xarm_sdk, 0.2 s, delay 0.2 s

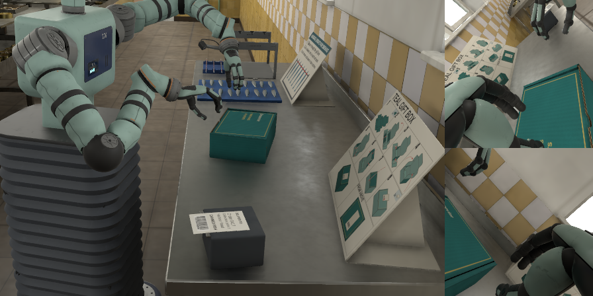R 424 -12 159, 49 20 -85, 79 31 53, 30, tips 13 18 104, 18 60 105, 4 61 105. L 450 197 186, 8 -11 -99, -57 81 -14, 40, tips 13 -13 105, 18 -66 105, 3 -65 105. Base. Camera 713 -1322 610, -17 91 -39, 98 20 3
right.set_servo_cartesian([423.6, -11.6, 158.7, 148.0, -0.1, 111.8])
right.set_gripper_position(318)
right.move_thumb(13.0, 17.9, 104.1)
right.move_index(17.8, 60.5, 105.0)
right.move_middle(3.6, 60.9, 105.1)
left.set_servo_cartesian([449.5, 196.6, 185.5, -172.0, 0.0, -145.0])
left.set_gripper_position(423)
left.move_thumb(12.6, -12.8, 104.7)
left.move_index(17.6, -65.8, 105.5)
left.move_middle(3.3, -65.2, 105.0)
base.move(0.0, 0.0, 0.0)

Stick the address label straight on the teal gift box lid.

right.set_servo_cartesian([424.3, -12.9, 158.3, 148.0, -0.1, 111.8])
right.set_gripper_position(319)
right.move_thumb(13.1, 17.8, 104.0)
right.move_index(17.7, 60.6, 105.0)
right.move_middle(3.6, 61.1, 105.1)
left.set_servo_cartesian([450.1, 195.3, 185.4, -172.1, 0.0, -145.0])
left.set_gripper_position(419)
left.move_thumb(12.4, -12.0, 104.2)
left.move_index(17.6, -65.7, 105.5)
base.move(5.2, -119.8, 0.0)
